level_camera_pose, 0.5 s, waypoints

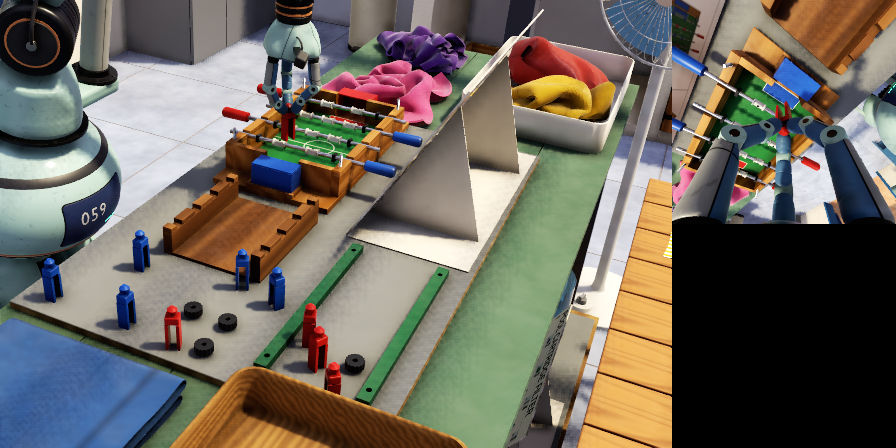R -45 560 1310, -2 100 2, -95 -2 31, 8, tips 0 -11 146, 10 6 146, -11 6 147. Base. Camera 726, 3 52 85, 100 -6 0
R489640578498600502405498531008t500500500i500500500m500500500 B500500500

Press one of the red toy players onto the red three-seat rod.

R499644600497600503401497487000t500512493i484491491m518490488
